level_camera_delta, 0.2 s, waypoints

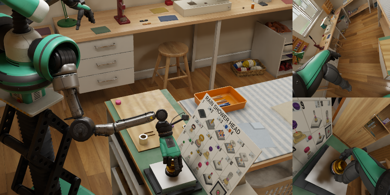R 110 1099 1135, -1 100 0, 36 1 -93, 55, tips 14 11 124, 24 81 125, 6 82 125, -10 42 57, -22 41 51. L -327 784 1881, 0 100 0, -61 0 -80, 96, tips 15 12 123, 21 -106 124, 4 -106 125, -13 -107 122, -28 -104 102. Base. Camera 1189, 0 56 83, 100 0 0

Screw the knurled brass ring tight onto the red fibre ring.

R499500500501446500501t500499500i500501500m500501500r500498507l501498506 L499500499500500500500 B500499500
